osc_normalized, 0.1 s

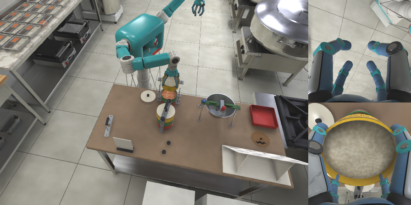R 494 -262 265, 0 0 -100, 95 -33 0, 124, tips 0 -70 123, 68 0 124, 0 67 123, -69 0 123. L 327 367 447, 0 0 -100, 1 -100 0, 42, tips 0 28 123, 28 0 123, 0 -28 123, -28 0 123. Base. Camera 916 -1037 1201, -35 47 -81, 80 60 0

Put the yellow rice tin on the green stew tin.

[0.000, -0.002, -0.066, -0.002, -0.008, 0.000, -0.72, 0.000, 0.000, 0.000, 0.000, 0.000, 0.000, 0.000, 0.000, 0.000, 0.000, 0.000, 0.000, 0.000, 0.000, 0.000, 0.000, 0.000, 0.000, 0.33, 0.000, 0.000, 0.000, 0.000, 0.000, 0.000, 0.000, 0.000, 0.000, 0.000, 0.000, 0.000, 0.000, 0.000, 0.000]
